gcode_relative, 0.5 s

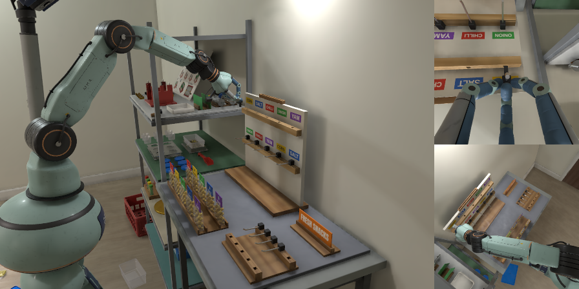R 724 207 379, 76 6 -65, 29 85 43, 11, tips 0 -15 147, 14 9 147, 8 -5 130. Base. Camera 102 -1073 636, 35 88 -31, 92 -38 -4

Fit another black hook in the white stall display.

G91 G1 X15.7 Y0.4 Z-2.2 A0.0 B0.0 C0.0 S0.0
